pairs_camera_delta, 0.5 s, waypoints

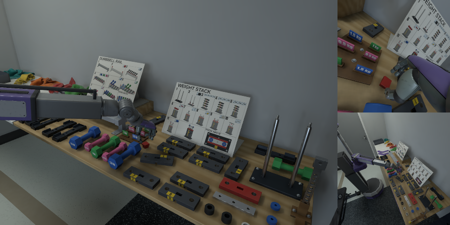R -113 133 1109, -2 91 41, 76 -25 59, 44, tips 15 18 122, 24 77 123, 6 77 123, -8 32 78, -18 32 70. Base. Camera 630, 2 -91 -41

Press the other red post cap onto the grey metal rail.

position x=-5 y=+13 z=+7 grip=-1 index index_x=+0 index_y=+0 index_z=+0 middle middle_x=+0 middle_y=+1 middle_z=+0 ring ring_x=+0 ring_y=+0 ring_z=-1 little little_x=+0 little_y=+0 little_z=+1 | base forward=+0 left=+0 turn_left=+0.0
